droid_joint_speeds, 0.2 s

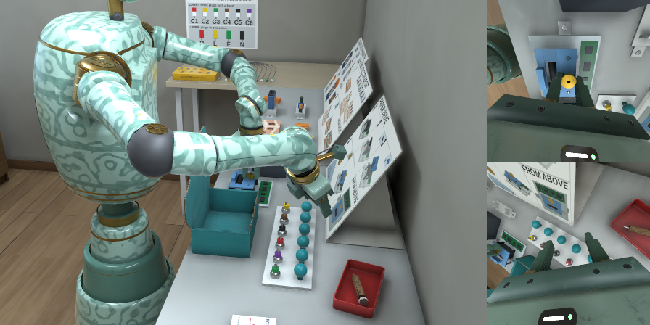R joints 80 64 -84 92 -100 62 -21, 548 -317 141, 33 40 -85, 49 -85 -21, 60. L joints 81 11 -97 95 -136 98 123, 406 -12 63, 0 -1 -100, 92 -39 1, 25. Torso joints 364. Base. Camera 352 -1306 721, 2 90 -43, 100 -2 0

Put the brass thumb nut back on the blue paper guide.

[0.00, 0.00, 0.00, 0.00, 0.00, 0.00, 0.00, 0.46, 0.24, -0.05, -0.29, 0.00, 0.36, -0.33, -1.82, 1.00, 0.000, 0.000, 0.000, 0.00]
